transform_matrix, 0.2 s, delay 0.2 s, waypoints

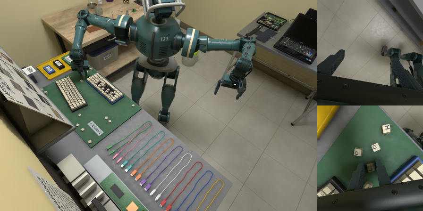R 209 -488 833, -17 -8 -98, -44 90 0, 26. L 322 472 1069, 0 0 -100, 0 -100 0, 110. Base. Camera 1074 210 1825, -60 -8 -80, -24 97 8
right matrix: -0.883 -0.439 -0.166 0.209 -0.431 0.898 -0.083 -0.488 0.185 -0.002 -0.983 0.833; gripper: 0.026
left matrix: 1.000 0.000 -0.001 0.322 0.000 -1.000 0.000 0.472 -0.001 0.000 -1.000 1.069; gripper: 0.110
base: 0.000 0.000 0.000

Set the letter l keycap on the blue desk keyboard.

right matrix: -0.883 -0.439 -0.164 0.209 -0.432 0.898 -0.083 -0.488 0.184 -0.002 -0.983 0.828
left matrix: 1.000 0.000 0.000 0.322 0.000 -1.000 0.000 0.472 0.000 0.000 -1.000 1.069
